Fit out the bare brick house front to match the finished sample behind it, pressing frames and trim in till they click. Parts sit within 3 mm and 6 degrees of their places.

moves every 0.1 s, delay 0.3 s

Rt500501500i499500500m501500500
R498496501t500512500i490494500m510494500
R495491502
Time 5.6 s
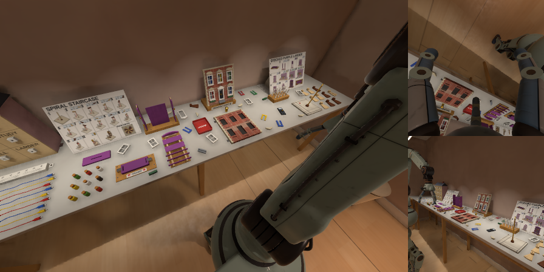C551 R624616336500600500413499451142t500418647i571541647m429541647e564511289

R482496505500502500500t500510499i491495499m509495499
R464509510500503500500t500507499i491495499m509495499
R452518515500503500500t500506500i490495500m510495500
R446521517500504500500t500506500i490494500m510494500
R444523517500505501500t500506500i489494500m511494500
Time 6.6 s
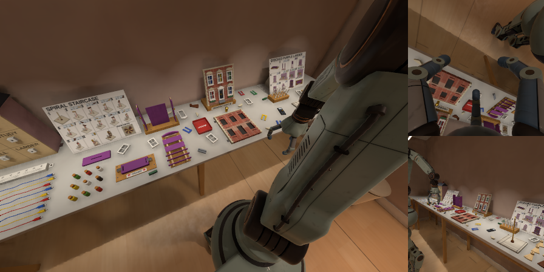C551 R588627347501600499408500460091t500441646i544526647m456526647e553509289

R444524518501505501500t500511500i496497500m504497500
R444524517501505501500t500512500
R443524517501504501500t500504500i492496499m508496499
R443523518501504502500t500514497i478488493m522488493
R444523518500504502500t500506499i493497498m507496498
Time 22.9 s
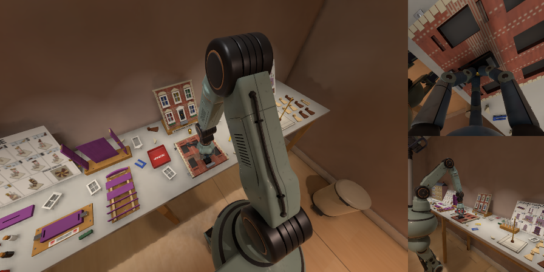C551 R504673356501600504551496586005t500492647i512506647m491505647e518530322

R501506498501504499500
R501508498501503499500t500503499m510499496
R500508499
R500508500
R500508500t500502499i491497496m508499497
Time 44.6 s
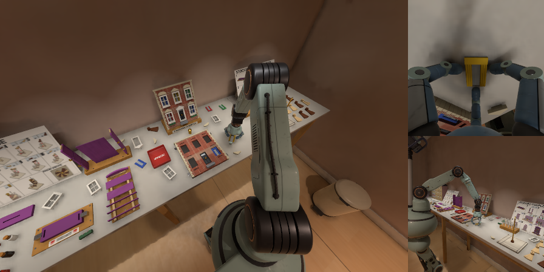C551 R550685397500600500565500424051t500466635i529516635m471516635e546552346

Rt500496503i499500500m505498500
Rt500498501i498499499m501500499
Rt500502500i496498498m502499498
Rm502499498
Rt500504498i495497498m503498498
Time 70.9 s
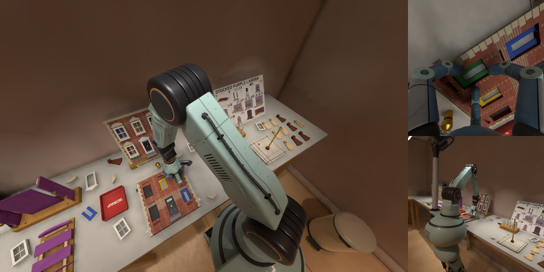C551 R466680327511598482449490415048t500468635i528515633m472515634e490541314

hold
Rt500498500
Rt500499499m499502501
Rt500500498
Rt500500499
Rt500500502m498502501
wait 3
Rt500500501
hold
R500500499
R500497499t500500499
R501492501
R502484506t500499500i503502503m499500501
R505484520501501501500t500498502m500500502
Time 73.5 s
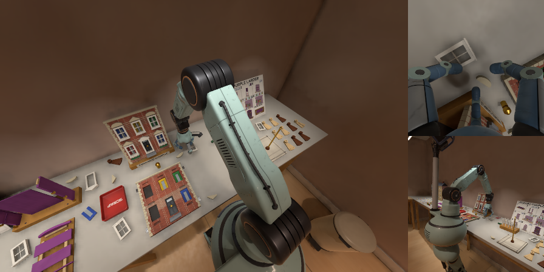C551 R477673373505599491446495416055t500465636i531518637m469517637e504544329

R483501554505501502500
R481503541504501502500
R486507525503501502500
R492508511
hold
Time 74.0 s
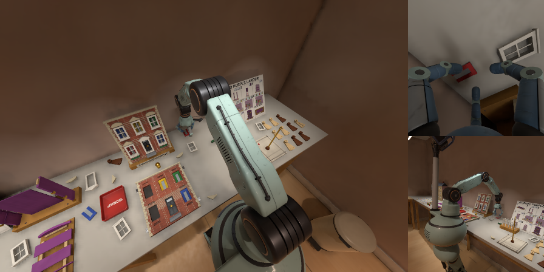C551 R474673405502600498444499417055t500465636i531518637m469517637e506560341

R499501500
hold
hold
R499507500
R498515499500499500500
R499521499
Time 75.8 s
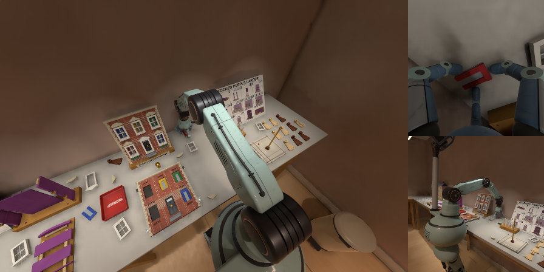C551 R471685410500600500444500417054t500465636i530518636m470517636e504574346

hold
Rt500499501i498499499m502499499
Rt500502500i497499497m503498497
Ri497499498
Rt500503498i496498498m505497498
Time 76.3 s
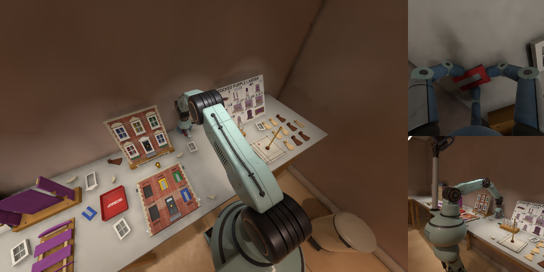C551 R471686409500600500444500417042t500469633i524514633m475514633e504574345

Ri497498499
Rm504497499
hold
R500499500
R500493500
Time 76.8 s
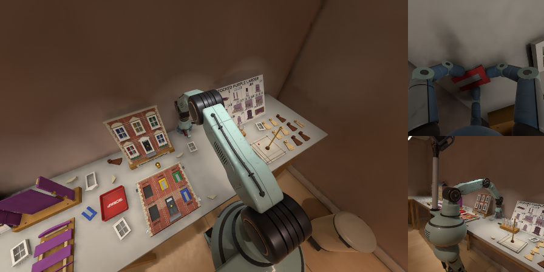C551 R471686409500600500444500417041t500469632i524513632m476514632e504574345

R500484498500502500500
R499475484500510500500
R497471469500521500500
R496480454500532500500
R496492443499539500500
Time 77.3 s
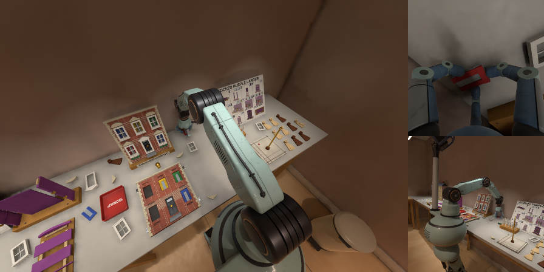C551 R471683409500600500443500418041t500469632i524513632m476514632e504572345

R495498439499541500500
R495500438499542500500
R495500438499542500500t500503499i498497499m503496498
R494500439499542500500
R493500439499543500500
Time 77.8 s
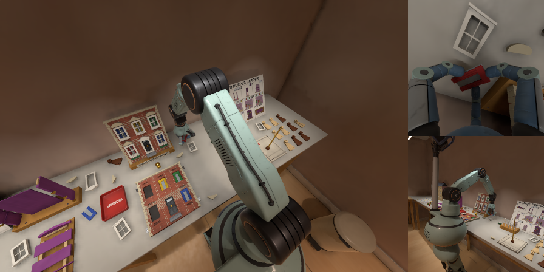C551 R469674383500600501406500465041t500469632i524513632m476514632e502550332

R492501440499542500500
R490501439499542500500
R487500440499542500500
R485500440499543500500
R483500442499543501500
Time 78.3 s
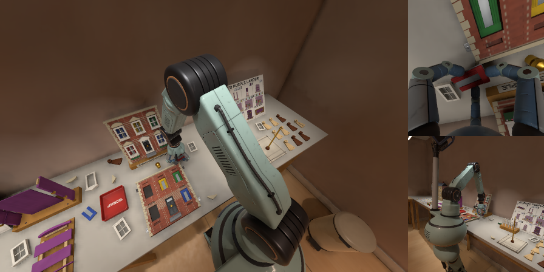C551 R465675349501600501410500544041t500469632i524512632m476513632e497538317

R480500443499542501500
R476500443499542500500
R473501444499543500500
R473502446499542500500
R474503450499539501500
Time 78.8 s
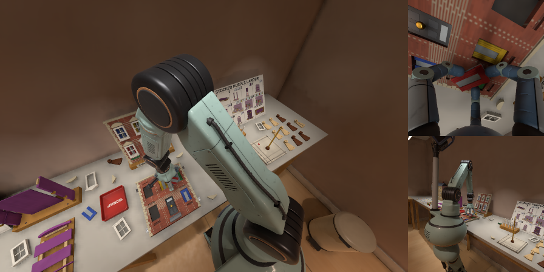C551 R457674317501600501469499595041t500469632i524512632m476513632e489533301

R477506456500533501500
R486511473500520500500
R495514491499508500500i498499500
R499510499
hold
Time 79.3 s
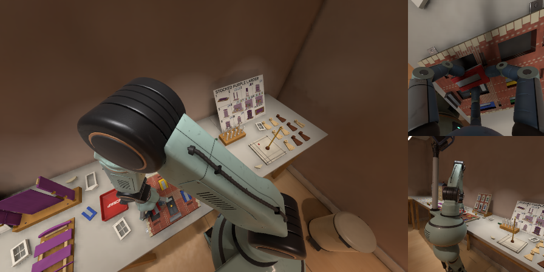C551 R443676289501600501542499591041t500469632i524512632m476513632e479535284

R500501500
hold
hold
hold
R501499500502500501500
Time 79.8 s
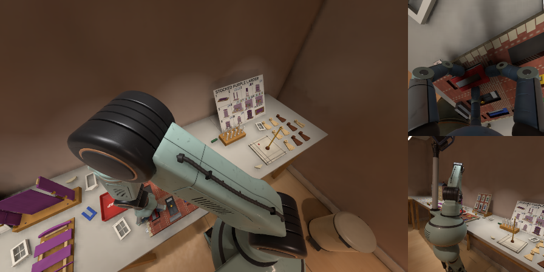C551 R442680286501600500548499588041t500469632i524512632m476513632e476538284

R501499500504500502500
R502499500506500503500
R502499500507500504500
R501499499507500503500
R500500498505500502500
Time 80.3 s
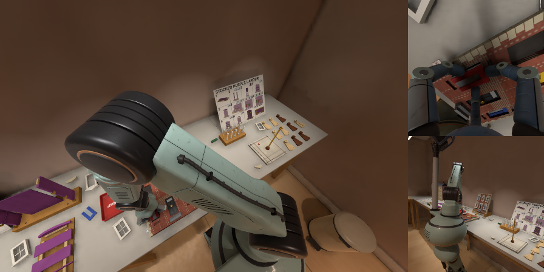C551 R442680287499600504548497587041t500469632i524512632m476513632e476537283

R501502499
R500503500
R500502500
R500501499
hold
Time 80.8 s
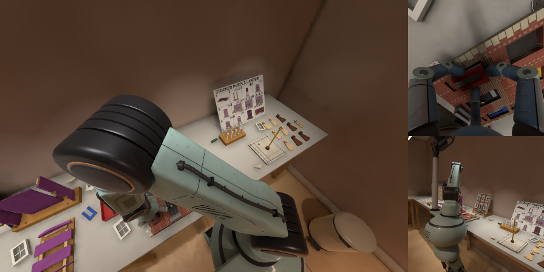C551 R442680287495599513548491587041t500469632i524512632m476513632e476536279

R500500500500500501500
hold
hold
Rt500502499m502497499
Rt500501500i499499500m501499500
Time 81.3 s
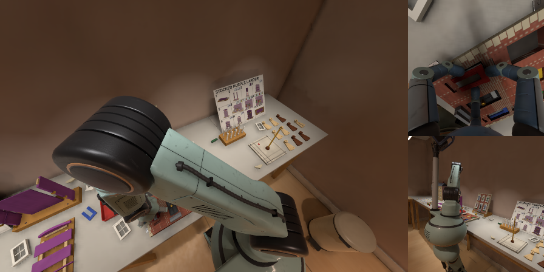C551 R442681286494599513549492587041t500469632i524512632m476513632e476537279

Rt500499501i501501500m499501500
Rt500497504i503502500m497502500
Rt500496505i504502500m496502501
Rt500496505
Rt500496503
Rt500494504i501501501
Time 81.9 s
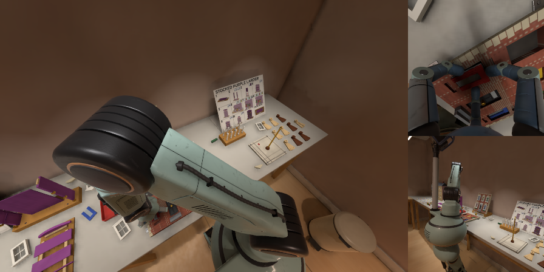C551 R442681286494599513549492587044t500468634i525513632m474514633e476537279

Rt500495501
Rt500494501
Rt500497498
Rt500496499
hold
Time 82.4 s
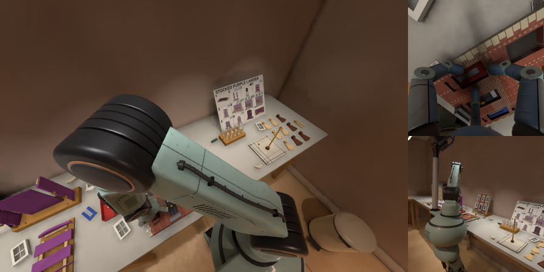C551 R442680286494599512549492587049t500467635i528515633m471515634e476536279

Rt500497500
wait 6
Rt500500501
hold
hold
Rt500501500
hold
hold
hold
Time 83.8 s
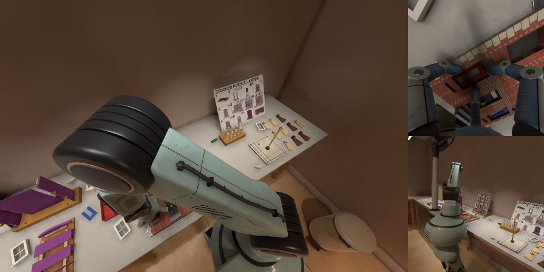C551 R442680286494599513549492587051t500465633i529515633m471515634e476537279

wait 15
Rt500501500
hold
hold
hold
Rt500500503
Rt500500504
hold
hold
hold
Rt500499500
R501501500t500500499
R500499500t500500498
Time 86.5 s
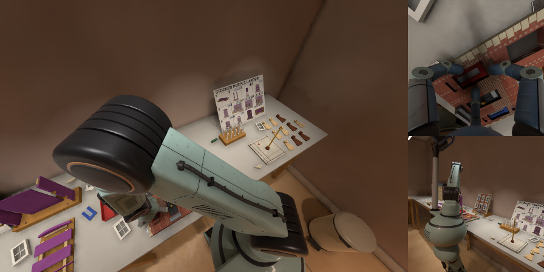C551 R442680286494599512549492587049t500467635i529515633m471515634e476536279

R500495501
R499487501500497499500t500499501i502502503m498502503
R497482502500491498500
R492485506501478497500
R487491510501466496500
R484496511501460495500
R484498511501458494500
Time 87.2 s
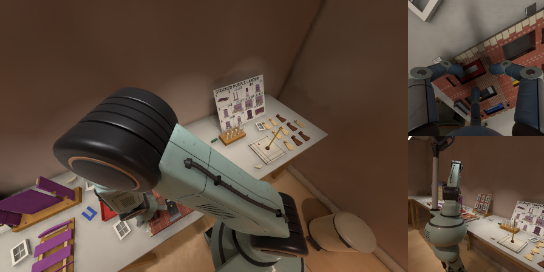C551 R442675287495599512543491590053t500466635i530517636m470517636e480533279

R485498511501458495500
R485498511500458496500
R485499511500458496500
R485499511501458496500
R484499511501458496500
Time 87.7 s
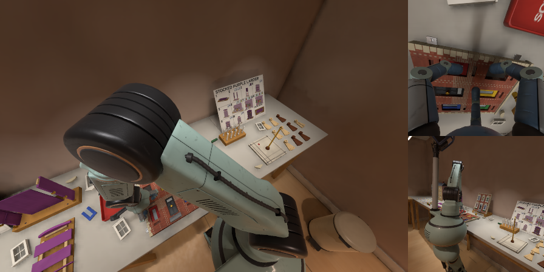C551 R434672292496599510471489595054t500466635i531517636m469517636e479534282

R485498510500459496500
R485498511500458496500
R485499511500457497500
R485499511500458497500
R485498511500458498500
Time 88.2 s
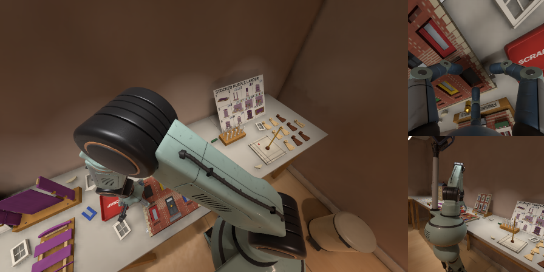C551 R425671298497600507411494545054t500466635i531517636m469517636e477538286

R485499510500458498500
R484498510500458498500
R484498511500458498500
R485499511500458498500
R485499511499459498500
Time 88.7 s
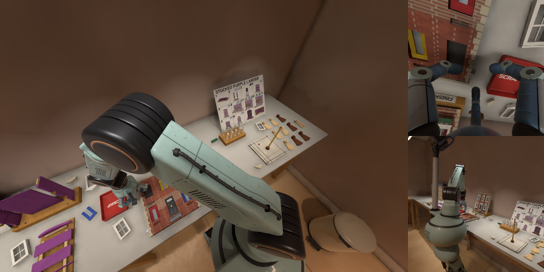C551 R417671304498600504406499467054t500466635i531517636m469517636e474542289

R485499511499458499500
R485498511499459499500
R486499510500462499500
R489501507500472500500
R493503504499481500500
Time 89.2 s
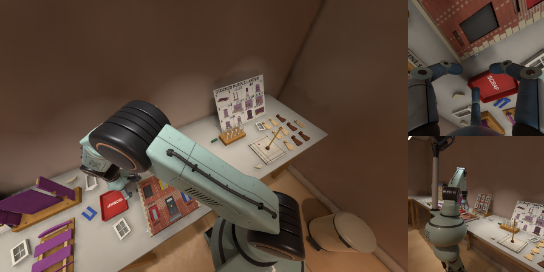C551 R409670310499600501458501409054t500466635i531517636m469517636e471548292

R497502502500491500500
hold
R500500500500500501500
hold
hold
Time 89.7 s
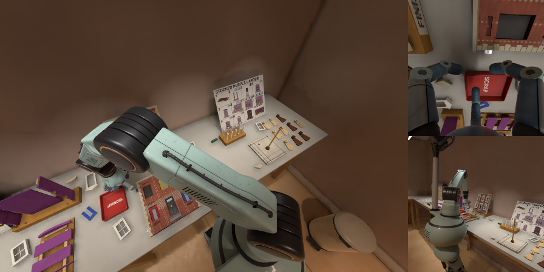C551 R404670313500600500503500400054t500466635i531517636m469517636e468553294

hold
B499503500
B499508500
B498514500
B497520500
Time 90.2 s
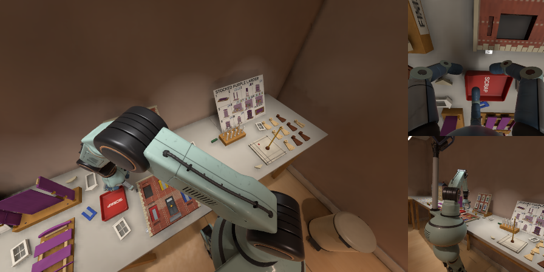C551 R404670313500600500503500400054t500466635i531517636m469517636e469553294

B496525500
B496528500
B495531500
B495533500
B495535500
